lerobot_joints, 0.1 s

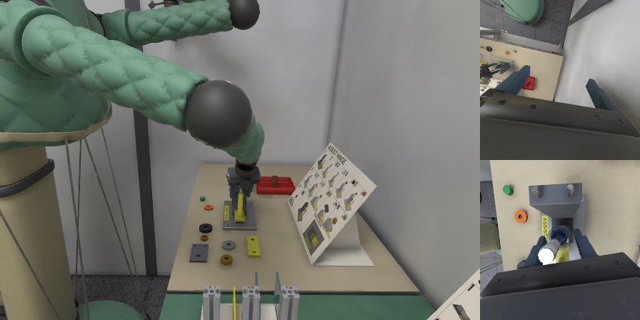R joints 76 26 -112 104 -101 45 -23, 624 77 92, -8 38 -92, 98 21 0, 53. L joints 98 -7 63 137 64 102 46, 301 577 641, 0 0 -100, 0 100 0, 110. Torso joints 864. Base. Camera 586 -992 602, 3 94 -33, 100 -2 3
{"right_j1.pos": 75.7, "right_j2.pos": 26.2, "right_j3.pos": -111.7, "right_j4.pos": 103.6, "right_j5.pos": -101.3, "right_j6.pos": 45.1, "right_j7.pos": -23.5, "right_grip.pos": 49, "left_j1.pos": 98.5, "left_j2.pos": -7.3, "left_j3.pos": 63.4, "left_j4.pos": 136.8, "left_j5.pos": 63.9, "left_j6.pos": 102.3, "left_j7.pos": 45.7, "left_grip.pos": 100, "t1.pos": 864.0, "forward.pos": 0.0, "left.pos": 0.0, "turn_left.pos": 0.0}

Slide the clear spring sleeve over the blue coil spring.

{"right_j1.pos": 75.6, "right_j2.pos": 26.2, "right_j3.pos": -111.8, "right_j4.pos": 103.5, "right_j5.pos": -101.4, "right_j6.pos": 45.1, "right_j7.pos": -23.4, "right_grip.pos": 62, "left_j1.pos": 98.5, "left_j2.pos": -7.3, "left_j3.pos": 63.3, "left_j4.pos": 136.8, "left_j5.pos": 63.8, "left_j6.pos": 102.3, "left_j7.pos": 45.7, "left_grip.pos": 100, "t1.pos": 863.9, "forward.pos": 0.0, "left.pos": 0.0, "turn_left.pos": 0.0}
